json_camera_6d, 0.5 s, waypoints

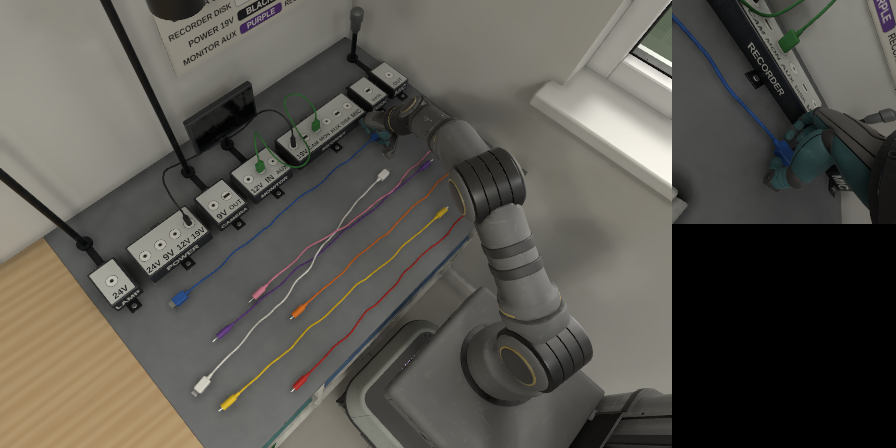R 98 -215 1063, 8 33 94, -71 -64 28, 18, tips 14 18 91, 14 60 92, 6 37 62. Base. Camera 1655, 5 -44 -90
{"arm": {"position": [0.098, -0.215, 1.063], "rotation": [-0.699, 0.690, -0.188, -0.711, -0.643, 0.285], "gripper": 0.018, "thumb": [0.014, 0.018, 0.091], "index": [0.014, 0.060, 0.092], "middle": [0.006, 0.037, 0.062]}, "base": [0.000, 0.000, 0.000]}

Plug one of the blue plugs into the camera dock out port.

{"arm": {"position": [0.098, -0.214, 1.065], "rotation": [-0.699, 0.690, -0.188, -0.711, -0.643, 0.284], "gripper": 0.010, "thumb": [0.015, 0.023, 0.091], "index": [0.015, 0.055, 0.092], "middle": [0.006, 0.037, 0.062]}, "base": [0.000, 0.000, 0.000]}
